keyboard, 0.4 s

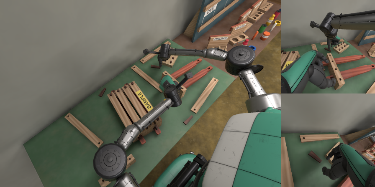R 89 757 690, -1 100 -2, 14 2 99, 14, tips 16 26 124, 16 67 125, 6 43 74, -10 40 66, -21 39 59. L 145 676 470, 51 77 39, 61 0 -79, 36, tips 15 -12 124, 15 -82 126, 6 -44 74, -10 -41 66, -21 -39 59. Base. Camera 828, -5 85 52, 100 6 0

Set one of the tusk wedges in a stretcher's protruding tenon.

R> a28 f15 w16 e7 l1 thumb 0 -2 0 index 0 3 0 middle 0 1 1 ring 0 0 1
